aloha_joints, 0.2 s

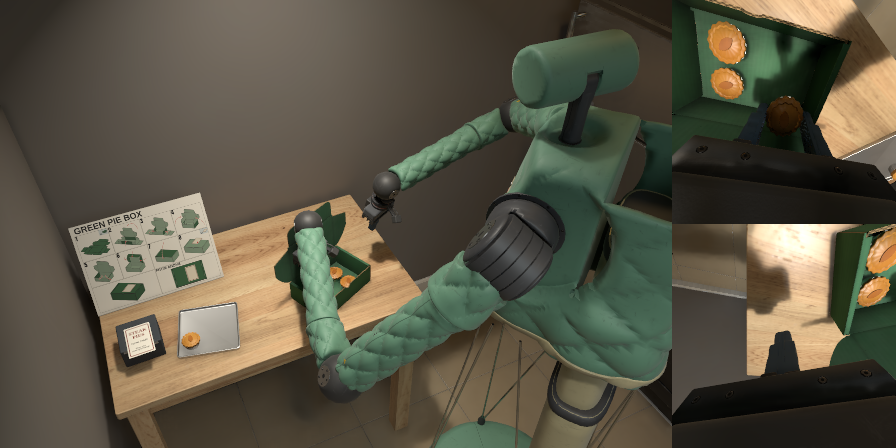R joints 47 54 -78 116 41 -75 75, 645 -254 129, 26 -4 -96, 16 99 0, 0. L joints 31 18 -49 95 35 -102 40, 710 19 105, -1 0 -100, 16 99 0, 45. Torso joints 931. Base. Camera -86 1062 1466, 42 -62 -66, -85 -53 -3
[0.547, 0.313, -0.858, 1.650, 0.613, -1.775, 0.701, 0.41, 0.813, 0.943, -1.368, 2.021, 0.723, -1.308, 1.306, 0.00, 0.931, 0.000, 0.000, 0.000]

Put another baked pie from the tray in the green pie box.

[0.545, 0.295, -0.868, 1.623, 0.599, -1.754, 0.700, 0.40, 0.813, 0.942, -1.368, 2.023, 0.721, -1.310, 1.308, 0.00, 0.931, 0.000, 0.000, -0.001]
